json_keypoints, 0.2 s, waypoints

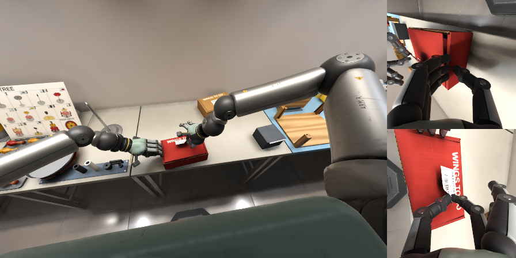R 488 -38 125, 38 35 -85, 90 7 43, 0, tips 0 -7 143, 23 77 145, 0 4 146, -23 88 141. L 462 116 82, 6 -71 -70, -5 70 -71, 4, tips 0 12 145, 23 -10 147, 0 -10 147, -23 -10 147. Base. Head -9 52. Camera 127 -11 666, 61 -9 -79, -15 -99 0
{"right": {"points": [442.0, -80.8, 227.9, 478.6, -39.1, 121.0, 496.6, -37.8, 129.6], "thumb": [0.0, -7.4, 143.4], "index": [23.0, 77.1, 144.7], "middle": [0.0, 4.0, 145.7], "ring": [-23.0, 87.6, 140.9]}, "left": {"points": [455.3, 201.6, 165.8, 461.7, 124.8, 73.1, 462.9, 107.9, 90.3], "thumb": [0.0, 11.6, 144.9], "index": [23.0, -10.4, 146.6], "middle": [0.0, -10.2, 146.5], "ring": [-23.0, -10.2, 146.7]}, "base": [0.0, 0.0, 0.000], "head": [-0.150, 0.901]}

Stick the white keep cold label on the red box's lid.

{"right": {"points": [464.5, -84.6, 209.5, 457.8, -41.9, 97.1, 477.6, -39.2, 98.8], "thumb": [0.0, 12.2, 132.4], "index": [23.0, 77.2, 144.6], "middle": [0.0, -30.6, 120.7], "ring": [-23.0, 88.1, 140.5]}, "left": {"points": [455.2, 201.2, 158.9, 461.5, 124.8, 65.9, 462.7, 109.7, 80.8], "thumb": [0.0, 11.5, 144.9], "index": [23.0, -3.4, 144.5], "middle": [0.0, -7.7, 146.1], "ring": [-23.0, -8.2, 145.9]}, "base": [0.5, 0.1, -0.001], "head": [-0.148, 0.902]}
